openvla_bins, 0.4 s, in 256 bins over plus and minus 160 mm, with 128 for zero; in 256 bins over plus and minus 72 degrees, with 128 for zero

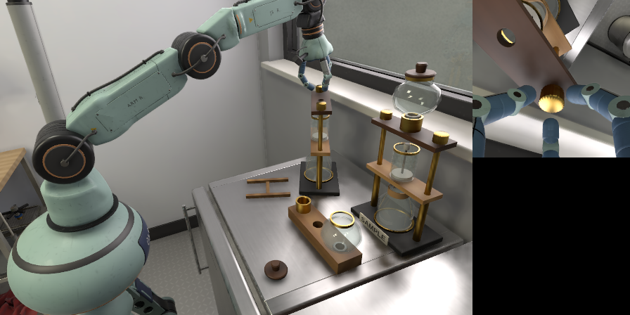R 262 -228 942, 28 79 54, -25 -48 84, 36, tips 0 -26 146, 23 13 147, -23 13 147. Base. Camera 589, -11 -87 -48

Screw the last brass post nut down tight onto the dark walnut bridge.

128 130 128 104 60 83 46 128 132 128 124 126 128 132 126 129 128 128 128
